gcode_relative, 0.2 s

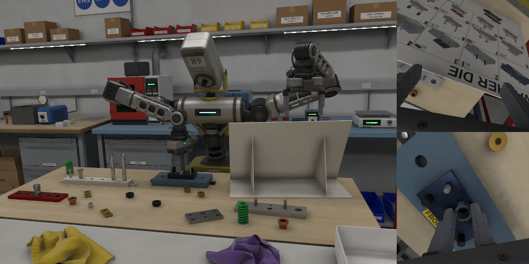R 310 -70 64, 0 0 -100, 94 -34 0, 22. L 335 395 293, 0 0 -100, -33 95 0, 110. Base. Camera 1572 344 467, -95 -25 -19, -25 97 -4

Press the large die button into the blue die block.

T1 G91 G1 X0.0 Y0.0 Z0.0 A0.0 B0.0 C0.0 S0.0
